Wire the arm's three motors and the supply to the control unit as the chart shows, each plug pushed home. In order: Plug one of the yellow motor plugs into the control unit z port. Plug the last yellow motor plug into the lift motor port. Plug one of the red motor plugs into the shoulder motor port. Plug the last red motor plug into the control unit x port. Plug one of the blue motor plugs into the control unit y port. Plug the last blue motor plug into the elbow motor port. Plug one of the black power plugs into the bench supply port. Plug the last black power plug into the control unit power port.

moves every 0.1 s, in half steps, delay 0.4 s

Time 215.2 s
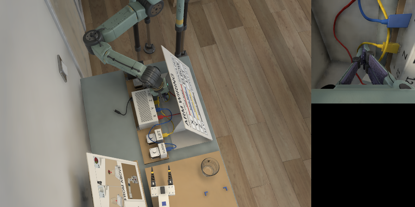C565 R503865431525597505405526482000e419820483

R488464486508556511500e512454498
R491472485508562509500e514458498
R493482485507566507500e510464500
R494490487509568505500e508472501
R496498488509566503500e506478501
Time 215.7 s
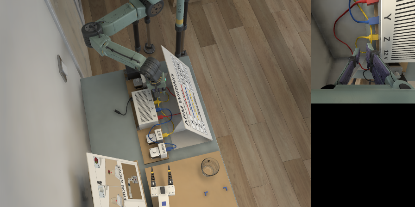C565 R498851429515599503401515503025e421807483

R498500488507566503500e507476503
R498500490507566503500e507476503
R499502492507564503500e507478503
R498502490507564503500e507480503
R498502490506560501500e508482501
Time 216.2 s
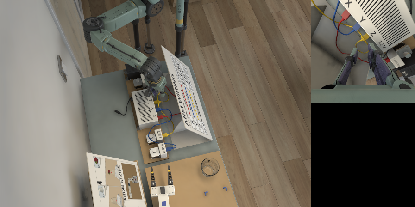C565 R497848425512599503421508560027e423799483

R499500492504546501500e506486501
R499500496502530502500e504492499
R500500498502516500500
R500500498502508500500
R500500498500504500500
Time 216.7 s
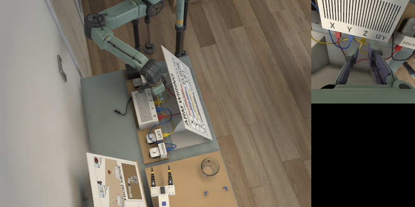C565 R497848423511599502465502594027e425794484

R500500500500502500500
R500500500500502500500
hold
R500500500
hold
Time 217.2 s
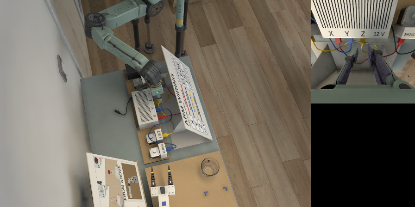C565 R497848422510599502477500597027e425794484

hold
R514516500501500496487
R529532501503500491500e502518489
R531538501503500491500
R524534500501502494500
R516530501
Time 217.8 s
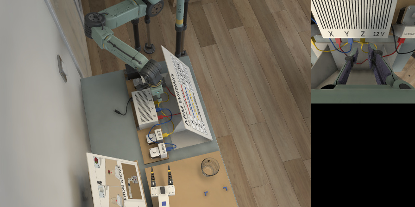C565 R497849422512599503477500597026e425795483

R508526501500500498500
R502520500
R498516500
R498510500
hold
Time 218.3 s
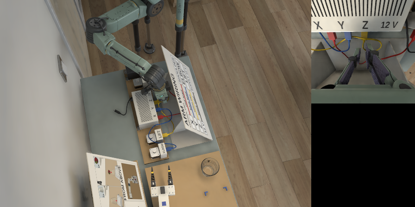C565 R503858422516599504478500598014e426800481

hold
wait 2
R496500499
R491500497
R489500498
R491500497
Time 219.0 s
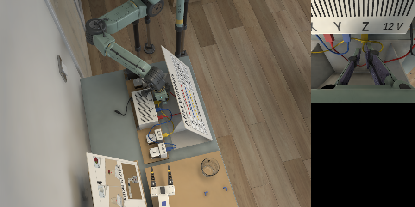C565 R503860422516599504478500598014e425801481

R489500498e497494505
R489500496e497494505
Re498498502
R491502495
hold
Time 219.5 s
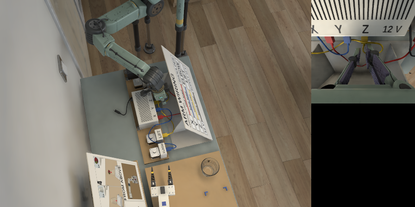C565 R502860422517598504478500597014e425801481

hold
hold
R487502496
R483502495
hold
hold
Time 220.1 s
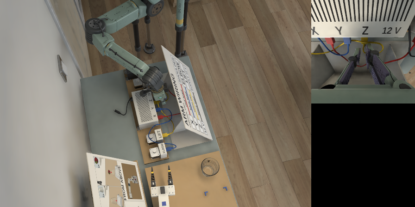C565 R501860422517598504478500597014e425801481

hold
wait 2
R493504497
R502500498498500502512
R506482499
R506462499e510474500
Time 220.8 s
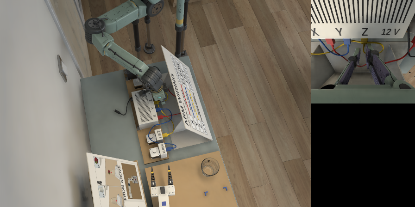C565 R501860422518598504478500597014e424801482

R489446498498508502500e506464509
R464444494499518504500e495464521
R431458487501526506500e483472531
R406474481501534508500e475494531
R393490477502536510500e470514527
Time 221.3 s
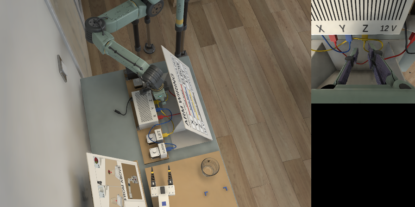C565 R501853422516599503480500598027e425797482

R391498478502538510500e472510529
R391502478502538510500e478498528
R391504478500538512500e484492525
R397520481502538512500e487498518
R406540481502538510500e488506514
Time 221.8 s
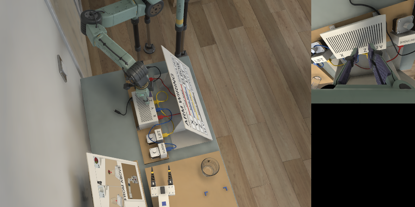C565 R477846417510599500509499600027e419796490

R431552485501534508500
R452554490501528508500
R475538496501516506500
R488520498501508504500
R496506499
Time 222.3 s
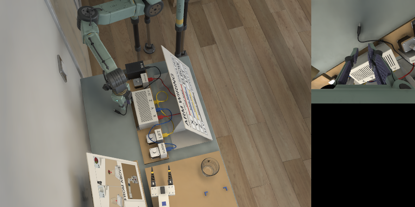C565 R452854412501600499542500591027e415797495

R500502500500500500500
hold
hold
hold
R498498500500520500500
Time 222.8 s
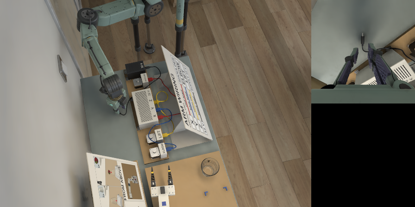C565 R449859411499600500549500587027e415799494

R496498501500542500500e503488504
R494498503500558500500
R492498503500566500500e501486506
R492498503500570500500e501484508
R492498503500570498500
R493498505500570498500e493508505
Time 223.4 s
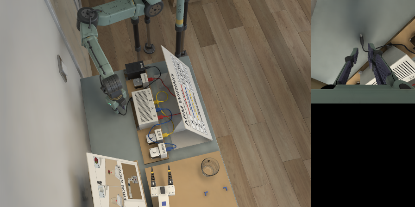C565 R448859411499600501570501572027e415797495

R493498505500572500500e493510505
R492498503500572500500e497500505
R494498503500572500500e501488506
R492498503500572500500
R493500505500570500500e493510505
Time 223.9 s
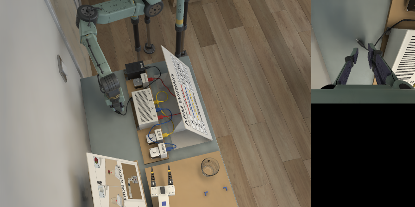C565 R446858412500600501599500515027e414796496

R492500503500570500500e491514506
R492502503500572500500e495502507
R492500503500572500500e499490508
R493500505500570500500
R492500503500572500500e493508507
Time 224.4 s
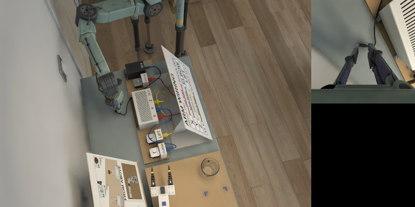C565 R444858413500600501588500452027e413796498

R492500503500570500500e493512505
R492502503500572500500e495500509
R493500505500570500500e499488508
R493500505500570500500
R492500503500572500500e493510507
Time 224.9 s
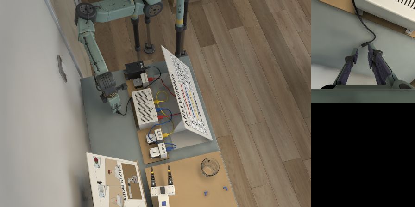C565 R442858414500600500540500408027e412796499

R492502503500570500500e493514505
R492502503500568500500e497502505
R494502503500552500500e501490504
R498502502500536500500
R498500500500522500500
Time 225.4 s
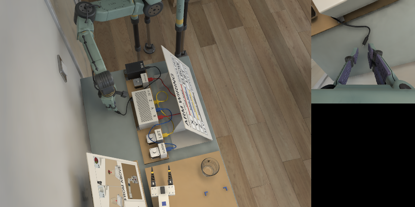C565 R440858415500600500477500403027e411796501

R498500500500510500500
R498500500500504500500
R500500500500504500500
hold
hold
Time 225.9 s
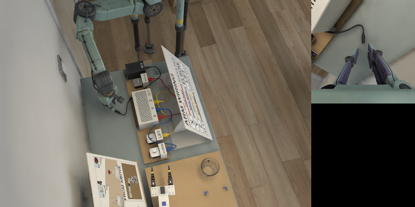C565 R439859416500600500448500414027e411795502

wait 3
R502500500500480500500
R504500497500458500500
R508498497500444500500
R508498497500434500500e501508494
R508500497500428500500
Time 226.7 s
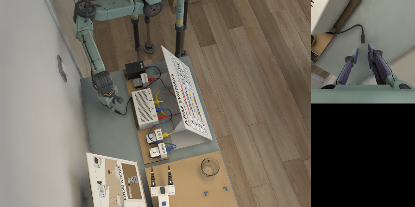C565 R439859416500600500448500415027e411795502

R507498495500430500500
R507500495500430500500
R507500495500430500500e501510494
R507500495498430500500e501506494
R508498497498430502500e501508494
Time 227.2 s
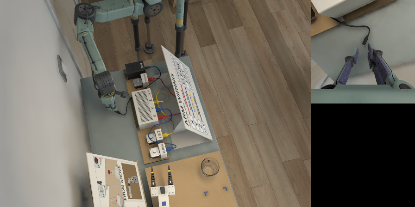C565 R441858415500600500501500400027e411799500

R508500497500430500500e501512492
R508500497500430500500e501512492
R507500495500428500500e503508491
R507500495500428500500
R507500495500430500500
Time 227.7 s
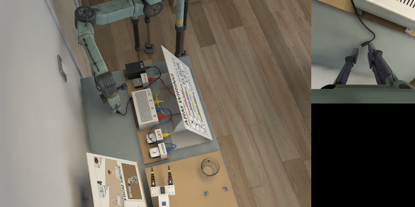C565 R443858414500600500561500421027e411802498

R507500495500430500500
R508502497500430500500e503510491
R508502497500430500500e503504493
R508500497500430500500e503506493
R507500495498430500500e503510491
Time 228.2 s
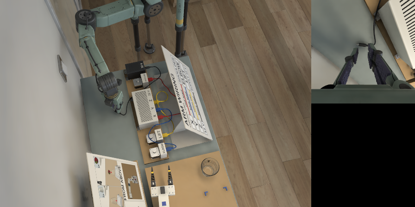C565 R445858412500600500597500475027e412805496

R507502495500430500500e503508493
R508502497500430500500
R508502497500430502500
R505502495498434500500
R505500495500448500500e502504498
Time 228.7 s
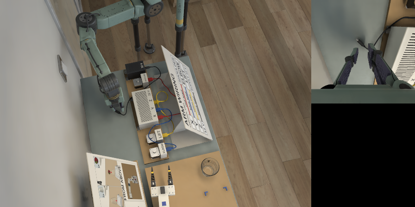C565 R447858411501600500593499537027e412807494

R504502497500464500500
R502500500500480500500
R500500500500492500500
R500500500500496500500
R502500500500496500500
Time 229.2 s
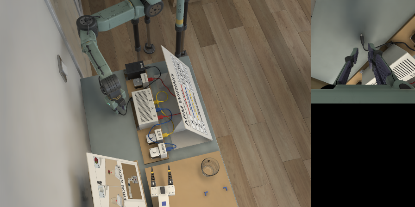C565 R448858410500600500558500581027e413809493

hold
R500500500
hold
hold
hold
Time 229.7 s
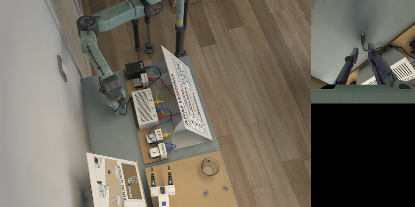C565 R449859410501600500551500586027e413810492

R492524503500498500500
R487546506
R487552506500498502500e490518512
R493540505
R496530503
R498524500
R500514500
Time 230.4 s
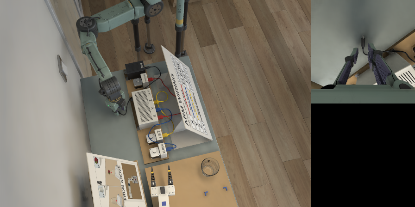C565 R447866411500600500550500586027e411813494

hold
hold
R500500500500500500473
hold
hold
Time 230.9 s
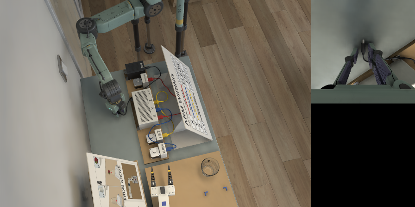C565 R446871411500600500550500586027e411815494

hold
hold
hold
hold
hold
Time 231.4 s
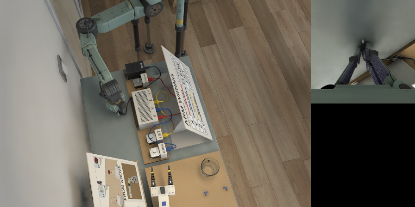C565 R446871411500600500550500586011e411815494

R503478506500496500500
R505456515500490500500
R509444533500478500500
R516446548500470500500e485470533
R519446556500466498500
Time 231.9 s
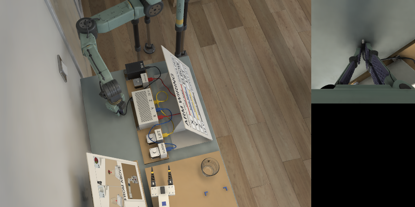C565 R446870412500600500549500587011e411815494

R524444557502462498500
R535450551502462500500
R548456547502464500500
R563464540502464500500e506482497
R577468534502464500500e514462489
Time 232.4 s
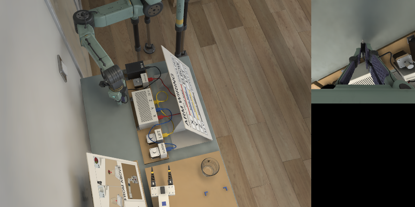C565 R451855424500600499525501597011e407808502

R587476526502466498500e521454482
R592486515501470496500e525470469
R598500502502478489500e531494452
R598508490502486488500e531514444
R587512486502490488500e530516448
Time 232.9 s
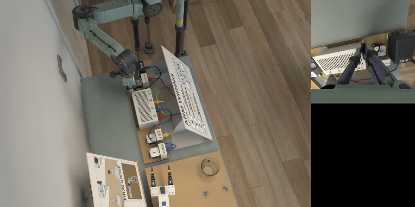C565 R468846434500600500493500600011e410800502

R569510487502494489500e526514459
R543506491501496492500e516506477
R522504496e507504491
hold
R502500500
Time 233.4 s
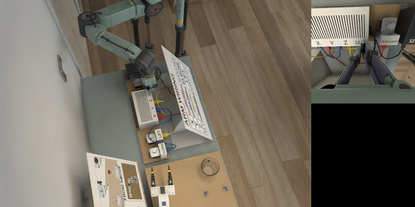C565 R491847433509600502479499598011e418801489

hold
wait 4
R509518503499500504500
R517536503497498509500
R514542502498498512500
R502538502496500515500
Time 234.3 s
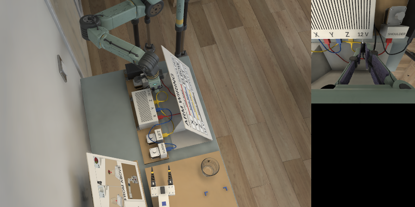C565 R494848432510599502478500598011e419802488

R498532500498502511500
R498526500e502500498
R500524500
R500520500
R500512500
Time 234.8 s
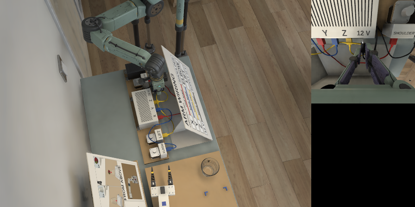C565 R496856433501600500478500597011e421803484

hold
hold
R496500499
R489500498498498502500
R486500498
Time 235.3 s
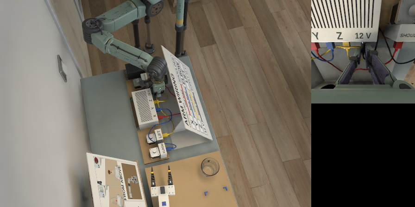C565 R496861433500600500478500598011e421804484

R483500497
R481498495
R479500493
R481500495
R489500496
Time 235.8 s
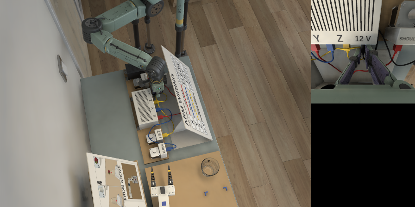C565 R494861432500600500477500597011e420804485

R496500499
R502500500
R504500499
hold
hold
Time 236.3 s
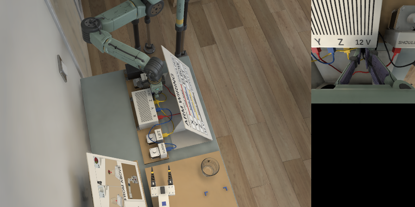C565 R493861432501600500477500597011e420805486

hold
R500498500500500500515
R498498500500500500509
hold
R500496500500500498500
R504476499501500494500e497490507
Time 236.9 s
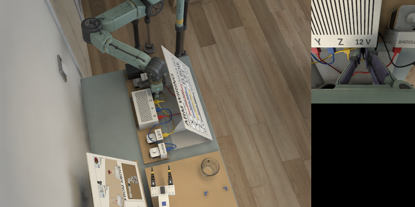C565 R493861432499600500477500597011e420804485

R504452501503500491500
R494434501504498487500
R481428497502498486500
R460430490494500491500e478482536
R443434489481502497507
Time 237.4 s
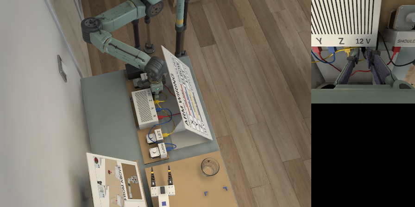C565 R493858432502600500477501597020e420802486

R440436494462502502500
R447440501446502505500
R450442506438504504500e447500606
R453444510436504505500e450512612
R455444509436504505500e455528609
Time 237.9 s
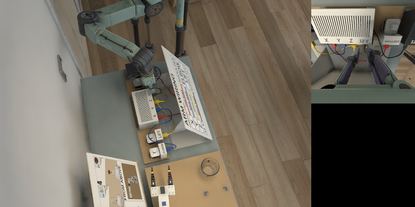C565 R484839430510599492478510597021e412799498

R457446509440502504500e464540599
R465454508450502504500
R475468506466502502500
R488484504482500501500
hold
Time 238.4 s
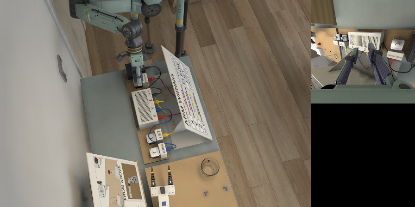C565 R472824432505579439479560577027e400804525

hold
R500502498
hold
hold
hold
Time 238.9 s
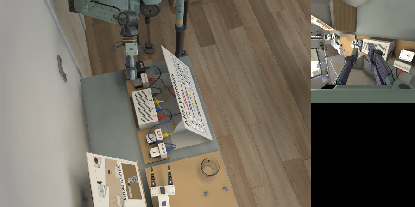C565 R467818433504564423478575562027e398809533

R500502498
hold
hold
hold
hold
hold
